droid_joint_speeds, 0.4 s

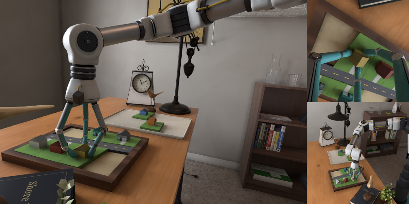R joints 80 38 -99 81 -98 72 -128, 566 -158 43, 3 -1 -100, 99 -11 3, 32, tips 0 -22 200, 20 11 200, -19 10 200. Torso joints 390. Base. Camera 312 265 297, 15 -96 -22, -98 -17 7

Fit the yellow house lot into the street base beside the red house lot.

[0.11, 0.06, 0.04, 0.11, 0.06, 0.12, 0.02, 0.74, 0.000, -0.023, 0.001, 0.020, 0.012, 0.001, -0.023, 0.014, 0.000, 0.000, 0.000, 0.000, 0.000]
